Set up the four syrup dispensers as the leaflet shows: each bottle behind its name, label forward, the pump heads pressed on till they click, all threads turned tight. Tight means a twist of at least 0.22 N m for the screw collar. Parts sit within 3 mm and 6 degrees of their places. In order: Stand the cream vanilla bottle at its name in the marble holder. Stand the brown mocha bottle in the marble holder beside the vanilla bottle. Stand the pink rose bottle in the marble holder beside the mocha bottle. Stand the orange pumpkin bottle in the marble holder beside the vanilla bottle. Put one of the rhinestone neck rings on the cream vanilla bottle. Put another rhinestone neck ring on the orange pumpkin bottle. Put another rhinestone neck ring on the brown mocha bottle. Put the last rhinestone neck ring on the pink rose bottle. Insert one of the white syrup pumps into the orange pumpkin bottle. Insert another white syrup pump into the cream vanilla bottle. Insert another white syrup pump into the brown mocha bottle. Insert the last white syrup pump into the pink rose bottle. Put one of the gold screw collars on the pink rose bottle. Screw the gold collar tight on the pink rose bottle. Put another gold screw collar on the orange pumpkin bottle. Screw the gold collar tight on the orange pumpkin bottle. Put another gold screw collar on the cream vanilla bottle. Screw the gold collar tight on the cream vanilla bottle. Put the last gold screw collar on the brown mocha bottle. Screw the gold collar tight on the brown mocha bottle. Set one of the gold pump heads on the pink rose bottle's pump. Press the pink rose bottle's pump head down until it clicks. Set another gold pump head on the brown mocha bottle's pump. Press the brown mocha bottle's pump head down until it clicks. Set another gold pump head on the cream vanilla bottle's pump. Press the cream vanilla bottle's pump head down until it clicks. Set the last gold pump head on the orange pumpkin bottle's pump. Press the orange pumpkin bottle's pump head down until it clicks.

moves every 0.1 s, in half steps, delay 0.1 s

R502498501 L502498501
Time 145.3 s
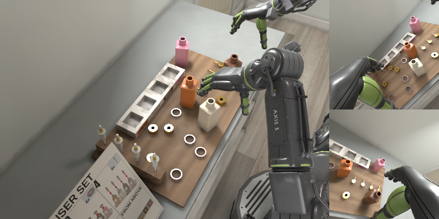C551 R568653450500600500427500568096t515488623i521606624m504606625r487607622l472604602e646614481 L541651382501600500573499432096t515512623i521394624m504394625r487393622l472396602e562637297

hold
Ri501500500r500489501l500498501
Ri502500500m501500500r500458494l502476507
Ri502500500m502500500r502437467l506446496
Rm502500500r503451448l507440468
Rl505463455
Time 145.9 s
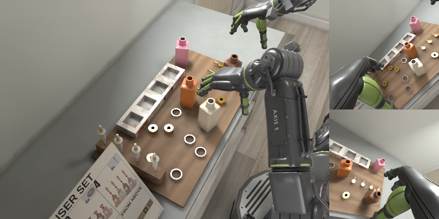C551 R568653450500600500427500568096t515488623i523605624m505606625r488561612l474575609e646614481 L541651382501600500573499432096t515512623i521394624m504394625r487393622l472396602e562637297

Rl501490466
Rl500500486
Rt500501500i500499500m500499500r500500495l500501494
Rt500512501i500485501m500488500 L493496506
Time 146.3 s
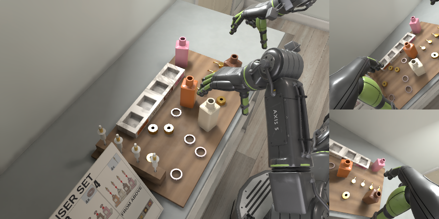C551 R568653450500600500427500568096t515488623i523606624m506606625r490540571l478538563e646614481 L541651382501600500573499432096t515512623i521394624m504394625r487393622l472396602e562637297

L479496514
Rt500514501i501487500m500488500 L458496529
Rt500512500i501489500m500488500 L438494543
Rt500513500i500488500m500488500 L423492551
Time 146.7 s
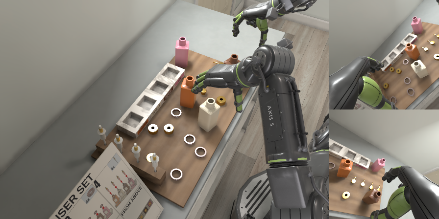C551 R568653450500600500427500568076t515501624i523590625m506594625r490540566l479539560e646614481 L535650385501600500573499432096t515512623i521394624m504394625r487393622l472396602e562633300

Rt500512500i500495500m500488500 L418492553
Rt500504500i500495500m500495500 L419492553
Rt500503500m500495500 L425490549
Rt500499500i500499500m500499500 L440492538
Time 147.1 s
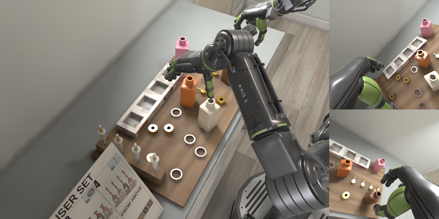C551 R568653450500600500427500568051t515514624i524580625m506580625r490540566l479539560e646614481 L517649396501600499573498432096t515512623i521394624m504394625r487393622l472396602e559622311

R504498499t500510499i499495500m500494499r500501498l500500498 L464494525
Rt500501500i500499500m500499500r500501500l501500500 L485496513
Rt501510499i500494499m500494499r500500499l500500499
Rt500497500i500501500m500501500r500500501l500500501 L504496499
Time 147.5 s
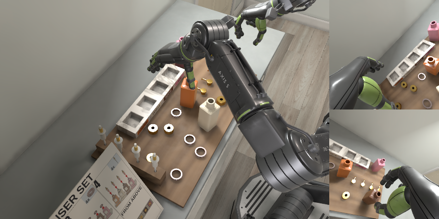C551 R568653450500600500427500568041t515519624i523576625m506576625r490541565l479539559e646614481 L508649402501600499573499432096t515512623i521394624m504394625r487393622l472396602e556618319

Ri500502500
hold
hold
hold
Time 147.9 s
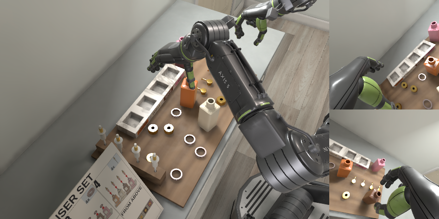C551 R568653450500600500427500568044t515517624i524577625m506576625r490540566l478539560e646614481 L508649402501600500573499432096t515512623i521394624m504394625r487393622l472396602e556618318

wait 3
R506496500 L504496501
L506494500
hold
hold
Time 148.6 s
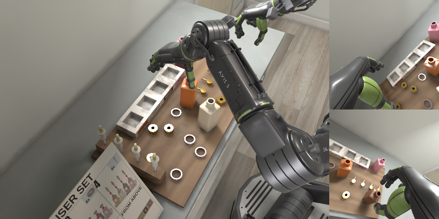C551 R568653450500600500427500568045t515517624i524577625m506577625r490540566l478539560e646614482 L508648402501600500573499432096t515512623i521394624m504394625r487393622l472396602e557618318

hold
R504494501 L502494499
R504484501e499486498 L504482501e498490499
R504466499e499468498 L504466501e498474499
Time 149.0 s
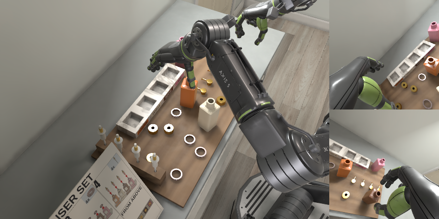C551 R568652450500600500427500568045t515517624i524577625m506577625r490540566l478539560e646614481 L508648402501600499573499432096t515512623i521394624m504394625r487393622l472396602e557618318

R504452499e499458498 L502454501e498460501
R502448501e499456496 L502448499e501456502
R502452501e499458498 L504450499e500458500
R504458499e498460499 L504456499e500460500
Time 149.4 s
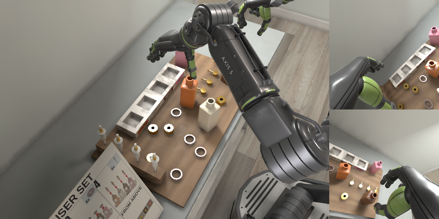C551 R568642450500600500427500568045t515517624i524577625m506577625r490540566l478539560e647606481 L508637402501600500573499432096t515512623i521394624m504394625r487393622l472396602e557610319

R504460499e498462501 L504460501e499462498
R504460499e498460501 L504458501e500462500
R504462501e498460501 L504462499e498462499
R504474501e497466503 L504474499e497468497
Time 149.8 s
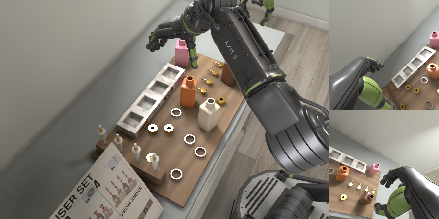C551 R568633450500600500427500568045t515517624i524577625m506577625r490540566l478539560e646597481 L508629402501600500573499432096t515512623i521394624m504394625r487393622l472396602e557601319

hold
hold
hold
L504494501
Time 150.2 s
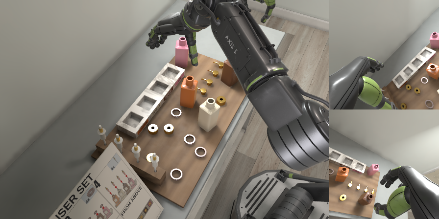C551 R568631450500600500427500568045t515517624i524577625m506577625r490540566l478539560e646592482 L508627402501600499573499432096t515512623i521394624m504394625r487393622l472396602e556597318

hold
B500501500
B501505502
B502513505
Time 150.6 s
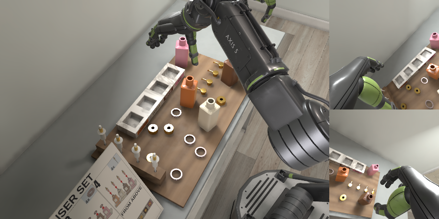C551 R568631450500600500427500568045t515517624i524577625m506577625r490540566l478539560e646592482 L508627402501600499573499432096t515512623i521394624m504394625r487393622l472396602e556597318

R499498496 B504521508
B505529511
B506536514
B507542516
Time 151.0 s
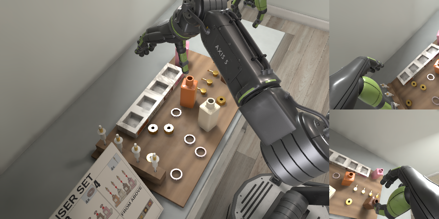C551 R558631442500600500425500566045t515517624i524577625m506577625r490540566l478539560e637592476 L500627392500600499575499434096t515512623i521394624m504394625r487393622l472396602e551597311

B508547518
B508551519
B508554520
B509556521
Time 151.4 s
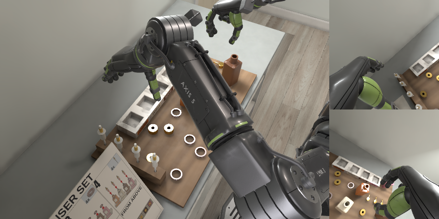C551 R538631422500600500421500562045t515517624i524577625m506577625r490540566l478539560e616592462 L482627369501600499579499438096t515512623i521394624m504394625r487393622l472396602e539597292

B509556521
B508555521
B508552520
B508549519
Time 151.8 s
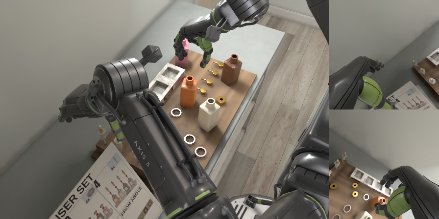C551 R516631398500600500418500557045t515517624i524577625m506577625r490540566l478539560e592592444 L464627342501600500582499443096t515512623i521394624m504394625r487393622l472396602e526597269

B507545517
B507540515
B506533512
B504526510
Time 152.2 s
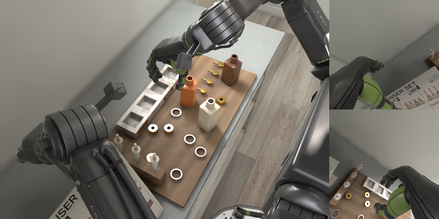C551 R502631381500600500415500553045t515517624i524577625m506577625r490540566l478539560e573592428 L453627323501600500585499447096t515512623i521394624m504394625r487393622l472396602e517597250

B503519507
B502511504
hold
hold
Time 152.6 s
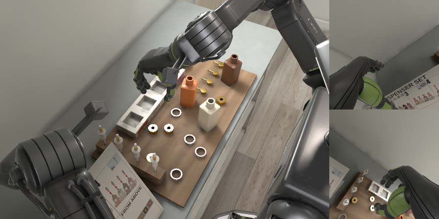C551 R495631372500600500414500551045t515517624i524577625m506577625r490540566l478539560e566592421 L447627312501600500586499449096t515512623i521394624m504394625r487393622l472396602e513597241

B500500500
E486501
E459502
E425503
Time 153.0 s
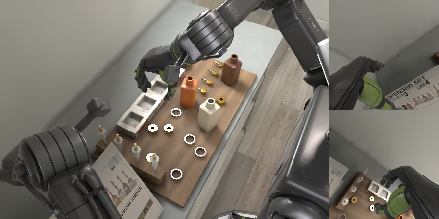C551 R496631373500600500414500551045t515517624i524577625m506577625r490540566l478539560e565592420 L447627313501600500586499449096t515512623i521394624m504394625r487393622l472396602e513597241

E397504
E382505
E385505
E404505
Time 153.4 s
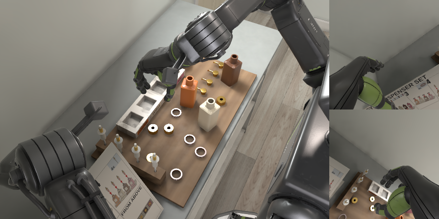C551 R495631372500600500414500551045t515517624i524577625m506577625r490540566l478539560e565592420 L447627312501600500586499449096t515512623i521394624m504394625r487393622l472396602e513597241

E437503
hold
hold
hold
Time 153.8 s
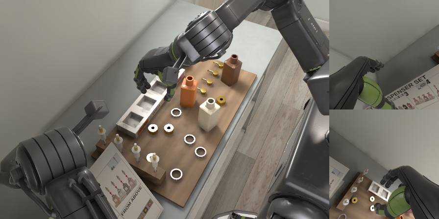C551 R495631372500600500414500551045t515517624i524577625m506577625r490540566l478539560e565592420 L447627312501600500586499449096t515512623i521394624m504394625r487393622l472396602e513597241

hold
hold
hold
hold
R504498498
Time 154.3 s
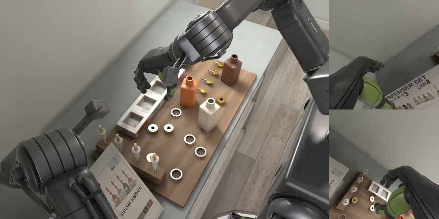C551 R495631373500600500414500551045t515517624i524577625m506577625r490540566l478539560e565592420 L447627313501600500586499449096t515512623i521394624m504394625r487393622l472396602e513597241

R506502494494500500500
R508506488486498498500
R511510483480498495500e502508510
R515510476473498494500e505506513
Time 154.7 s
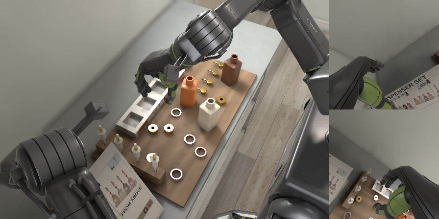C551 R496632370501600493414504550045t515517624i524577625m506577625r490540566l478539560e565593421 L447627312501600500586499449096t515512623i521394624m504394625r487393622l472396602e513597241

R519510468466498492500e503512520
R522510460456500491500e504516525
R526506453450500489500e506520528
R531496450444502486500e507524531
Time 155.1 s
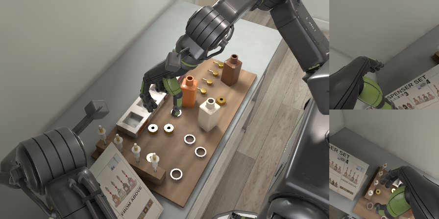C551 R500635361507593465414524545045t515517624i524577625m506577625r490540566l478539560e566596425 L447627313501600500586499449096t515512623i521394624m504394625r487393622l472396602e513597241

R535484445434506482500e509526534
R538472445429508479500e512528536
R537458449424512475500e514534541
R536440457419516470500e515538542
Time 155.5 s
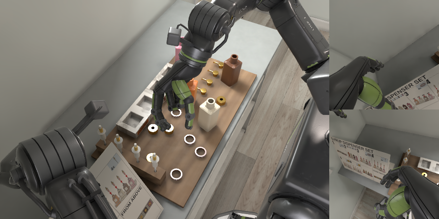C551 R507630347516563424422555529045t515516624i524577625m506577625r490540566l478539560e568601433 L447627313501600500586499449096t515512623i521394624m504394625r487393622l472396602e513597241

R530424468414518466500e518540542
R524412484410522461500e524542542
R513402504410526456500e527544542
R502398527407528450500e528548540
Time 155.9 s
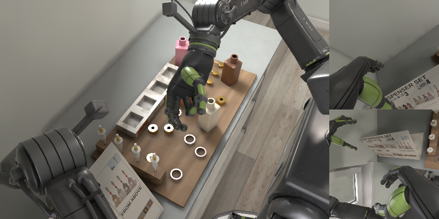C551 R512611340510499401443582494045t515516624i524577625m506577625r490540566l478539560e573609442 L447627313501600500586499449096t515512623i521394624m504394625r487393622l472396602e513597241

R490400551407528445500e531550540
R478412576406530439500e535550539
R466428597406532436500e538550536
R458452617406532433500e541552533
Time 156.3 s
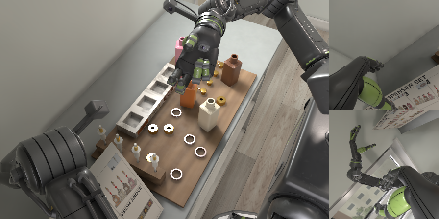C551 R507588354474438426472578444045t515516624i524577625m506577625r490540566l478539560e580619451 L447627313501600500586499449096t515512623i521394624m504394625r487393622l472396602e513597241

R454478630406532428500e542550529
R454506636407530426500
R458536637409530425500
R470562631410528423500e544538517
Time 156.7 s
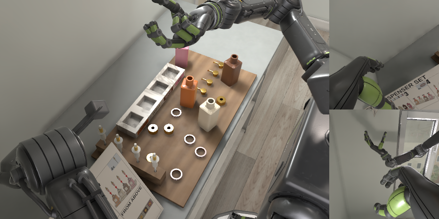C551 R495585385425435488486534407045t515516624i524577625m506577625r490540566l478539560e590629457 L447627313501600500586499449096t515512623i521394624m504394625r487393622l472396602e512597241

R482584618413528423500e543540516
R497604602416528423500e539538512
R514616585420526424500e538536509
R530622567426526427500e538528506
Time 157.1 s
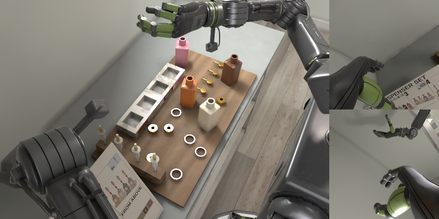C551 R491608412405497532469481407045t515516624i524577625m506577625r490540566l478539560e600637460 L447627313501600500586499449096t515512623i521394624m504394625r487393622l472396602e512597241

R545624548433524428500e540522505
R557618532439524431500e540520505
R568612518444524434500e535514500
R577598506452522438500e531512499
